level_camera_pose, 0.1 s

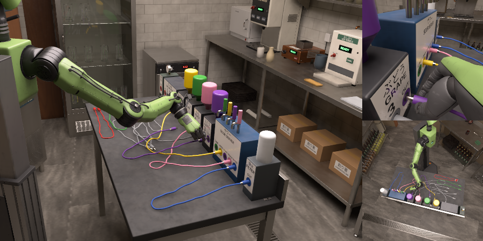R 125 766 1450, 49 86 17, 37 -3 -93, 3, tips 14 34 124, 16 59 126, 7 45 63, -10 43 55. Base. Camera 845, 2 42 91, 100 -4 0
R531691613549586517537497407003t500500500i500500500m500500500r500500500 B500500500

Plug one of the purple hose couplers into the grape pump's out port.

R532691613549586517537497407000t505517494i503483493
